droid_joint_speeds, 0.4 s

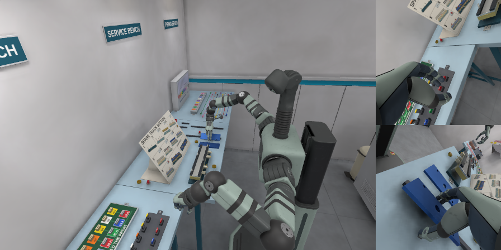R joints 126 55 26 71 47 -64 -156, 456 -412 15, 0 0 -100, 0 100 0, 69, tips 13 -2 104, 20 80 105, 5 80 106, -9 34 56. L joints 146 84 63 112 78 -14 -83, 429 373 152, 0 0 -100, -90 43 0, 24, tips 13 -21 104, 19 -57 105, 5 -57 105, -8 -34 55. Torso joints 671. Base. Camera 234 893 842, 26 -84 -48, -96 -26 -6

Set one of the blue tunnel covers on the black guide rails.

[0.03, -0.01, -0.01, 0.00, 0.01, -0.01, 0.00, 0.15, 0.000, 0.000, 0.000, 0.000, -0.004, -0.001, 0.000, 0.000, 0.000, 0.000, 0.000, 0.000, 0.00, 0.00, 0.00, 0.00, 0.00, 0.00, 0.00, 0.70, 0.000, 0.000, 0.000, 0.000, 0.000, 0.000, 0.000, 0.000, 0.000, 0.000, 0.000, 0.000, 0.000, 0.000, 0.000, 0.000]
